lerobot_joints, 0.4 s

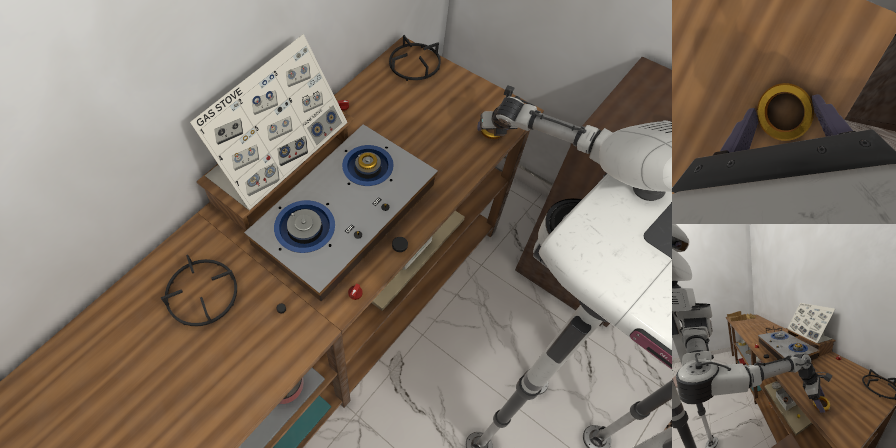R joints 92 83 -98 100 55 -66 -119, 702 -415 828, 36 -36 -86, -71 -71 0, 76. Torso joints 640. Base. Camera 89 754 2263, 42 -33 -85, -69 -72 -6
{"j1.pos": 91.8, "j2.pos": 82.7, "j3.pos": -98.4, "j4.pos": 99.8, "j5.pos": 54.9, "j6.pos": -66.3, "j7.pos": -118.6, "grip.pos": 69, "t1.pos": 640.5, "forward.pos": 0.0, "left.pos": 0.0, "turn_left.pos": 0.0}

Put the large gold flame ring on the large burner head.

{"j1.pos": 89.7, "j2.pos": 85.9, "j3.pos": -95.1, "j4.pos": 109.7, "j5.pos": 57.7, "j6.pos": -70.9, "j7.pos": -117.1, "grip.pos": 60, "t1.pos": 640.5, "forward.pos": 0.0, "left.pos": 0.0, "turn_left.pos": 0.0}
